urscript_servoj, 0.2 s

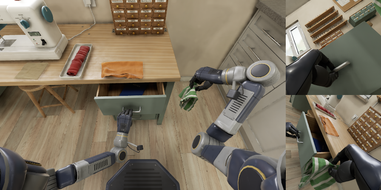R joints 15 30 15 106 46 -114 -51, 462 -232 290, 14 16 -98, 63 75 21, 0, tips 15 39 123, 17 54 124, 7 45 62, -10 43 56, -22 42 51. L joints 80 21 -146 69 66 68 -39, 448 67 88, 90 -15 -41, -40 7 -91, 0, tips 16 -41 123, 18 -49 123, 6 -45 63, -10 -43 56, -22 -42 51. Torso joints 426. Base. Head 0 55. Camera 106 -1 743, 57 0 -82, 0 -100 0
servoj([0.2675, 0.5257, 0.2584, 1.8488, 0.7964, -1.9964, -0.8941]) # right
rq_move(255) # right
set_thumb([0.015, 0.039, 0.123]) # right
set_index([0.017, 0.054, 0.124]) # right
set_middle([0.007, 0.045, 0.062]) # right
set_ring([-0.010, 0.043, 0.056]) # right
set_little([-0.022, 0.042, 0.051]) # right
servoj([1.4046, 0.3683, -2.5465, 1.1969, 1.1585, 1.1952, -0.6829]) # left
rq_move(255) # left
set_thumb([0.016, -0.041, 0.123]) # left
set_index([0.018, -0.049, 0.123]) # left
set_middle([0.006, -0.045, 0.063]) # left
set_ring([-0.010, -0.043, 0.056]) # left
set_little([-0.022, -0.042, 0.051]) # left
set_torso([0.426])
set_base([0.000, 0.000, 0.0000])
set_head([0.0007, 0.9609])

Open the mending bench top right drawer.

servoj([0.2673, 0.5247, 0.2585, 1.8511, 0.7969, -1.9969, -0.8933]) # right
set_thumb([0.017, 0.054, 0.117]) # right
set_index([0.019, 0.039, 0.118]) # right
set_little([-0.021, 0.041, 0.051]) # right
servoj([1.3961, 0.3944, -2.5869, 1.2194, 1.1968, 1.2334, -0.7013]) # left
set_thumb([0.019, -0.070, 0.107]) # left
set_index([0.022, -0.023, 0.107]) # left
set_middle([0.006, -0.044, 0.063]) # left
set_ring([-0.010, -0.044, 0.055]) # left
set_little([-0.021, -0.041, 0.051]) # left
set_base([0.000, 0.000, -0.0001])
